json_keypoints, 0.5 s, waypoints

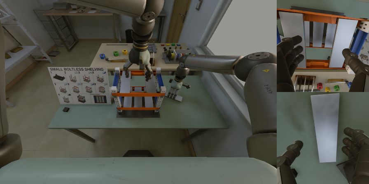R 623 -295 787, -1 0 -100, -89 45 1, 86, tips 0 -53 145, 23 51 147, 0 51 147, -23 50 147. L 504 3 1084, 0 9 -100, -4 100 9, 85, tips 0 52 145, 23 -51 146, 0 -51 147, -23 -50 147. Base. Head 0 52. Camera 132 -2 1418, 62 0 -79, 0 -100 0
{"right": {"points": [624.5, -294.1, 906.9, 670.5, -318.4, 786.5, 575.8, -270.9, 787.3], "thumb": [0.0, -53.0, 145.2], "index": [23.0, 51.2, 147.0], "middle": [0.0, 50.7, 146.7], "ring": [-23.0, 50.3, 147.0]}, "left": {"points": [504.2, -7.1, 1204.0, 502.0, 55.7, 1089.0, 505.7, -48.9, 1079.9], "thumb": [0.0, 52.1, 145.1], "index": [23.0, -50.9, 146.4], "middle": [0.0, -50.7, 146.7], "ring": [-23.0, -50.3, 147.0]}, "base": [0.0, 0.0, 0.000], "head": [-0.001, 0.901]}

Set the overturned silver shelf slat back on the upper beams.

{"right": {"points": [624.3, -294.3, 906.7, 670.4, -318.8, 786.3, 575.4, -271.2, 787.1], "thumb": [0.0, -52.9, 145.4], "index": [23.0, 51.6, 146.9], "middle": [0.0, 50.6, 146.7], "ring": [-23.0, 50.6, 147.0]}, "left": {"points": [511.0, -87.1, 1183.7, 510.3, -22.3, 1069.6, 513.4, -127.9, 1059.0], "thumb": [0.0, 52.6, 145.1], "index": [23.0, -51.4, 146.3], "middle": [0.0, -50.9, 146.6], "ring": [-23.0, -50.7, 147.0]}, "base": [-0.1, 0.0, 0.000]}
